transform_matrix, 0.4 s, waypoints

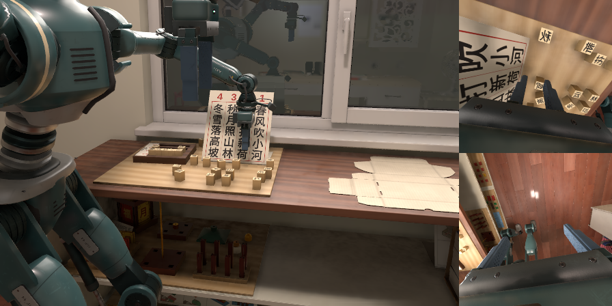R 401 -262 391, 0 0 -100, 0 -100 0, 110. L 414 508 89, -1 -1 -100, -4 -100 1, 33. Base. Camera 523 -895 478, -11 95 -28, 99 12 0
right matrix: 1.000 0.000 0.001 0.401 0.000 -1.000 0.001 -0.262 0.001 -0.001 -1.000 0.391; gripper: 0.110
left matrix: 0.999 -0.044 -0.007 0.414 -0.044 -0.999 -0.012 0.508 -0.006 0.012 -1.000 0.089; gripper: 0.033
base: 0.000 0.000 0.000

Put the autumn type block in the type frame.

right matrix: 1.000 -0.001 0.000 0.401 -0.001 -1.000 0.001 -0.262 0.000 -0.001 -1.000 0.391
left matrix: 0.998 -0.059 -0.008 0.495 -0.060 -0.998 -0.008 0.503 -0.007 0.009 -1.000 0.074
